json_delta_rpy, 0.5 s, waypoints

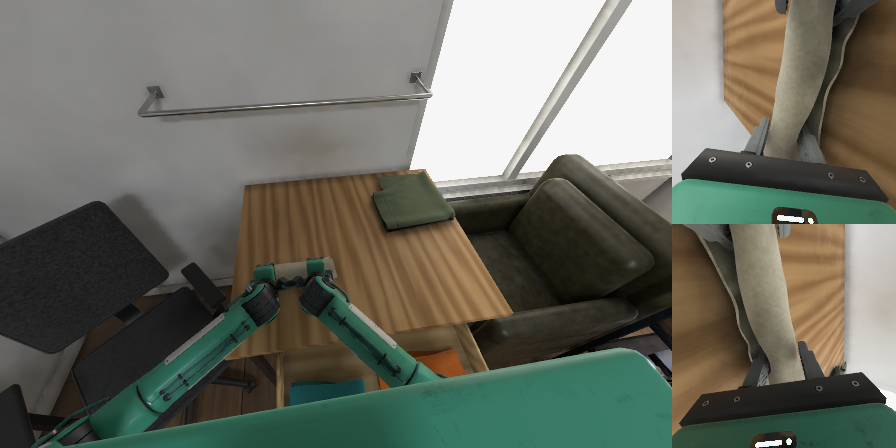R 572 -13 837, 78 -1 -63, 63 -2 78, 41. L 572 124 837, 78 0 -63, -63 0 -78, 42. Base. Head -9 49. Camera 131 -11 1546, 65 -10 -75, -15 -99 0

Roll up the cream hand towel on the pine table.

{"right": {"position": {"x": -13.1, "y": 0.1, "z": 0.8}, "rotation": {"roll": -0.1, "pitch": 13.1, "yaw": 0.1}, "grip": 0.50}, "left": {"position": {"x": -12.9, "y": -0.1, "z": 0.9}, "rotation": {"roll": -0.3, "pitch": 12.6, "yaw": 0.0}, "grip": 0.48}, "base": {"forward": -0.1, "left": 0.1, "turn_left": 0.0}, "head": {"pan": 0.1, "tilt": -0.1}}
